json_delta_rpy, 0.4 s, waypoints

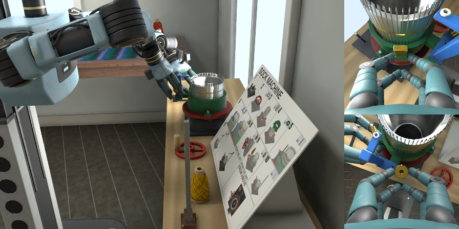R 437 88 896, 39 14 -91, 35 -94 1, 26, tips 18 -21 130, 19 21 131, -19 9 127, -19 -9 127. L 499 190 854, 39 -55 -74, -82 -57 0, 19, tips 19 16 129, 19 -19 131, -19 -5 125, -19 4 125. Base. Camera 447 -1002 1321, -2 91 -42, 100 0 -4

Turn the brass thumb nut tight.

{"right": {"position": {"x": 14.0, "y": -14.0, "z": 0.0}, "rotation": {"roll": 0.2, "pitch": -0.2, "yaw": 60.7}, "grip": 0.22, "thumb": {"thumb_x": 0.0, "thumb_y": 1.0, "thumb_z": 1.0}, "index": {"index_x": 0.0, "index_y": -2.3, "index_z": 0.0}, "middle": {"middle_x": 0.0, "middle_y": 10.0, "middle_z": 4.0}, "ring": {"ring_x": 0.0, "ring_y": -10.0, "ring_z": 4.0}}, "left": {"position": {"x": -0.8, "y": -0.3, "z": 0.8}, "rotation": {"roll": -0.2, "pitch": 0.1, "yaw": 0.2}, "grip": 0.04, "thumb": {"thumb_x": 0.3, "thumb_y": -36.4, "thumb_z": -23.3}, "index": {"index_x": -1.0, "index_y": 53.7, "index_z": -54.8}, "middle": {"middle_x": 0.0, "middle_y": 37.1, "middle_z": -36.2}, "ring": {"ring_x": 0.0, "ring_y": -37.6, "ring_z": -37.4}}, "base": {"forward": 0.0, "left": 0.3, "turn_left": 0.0}}
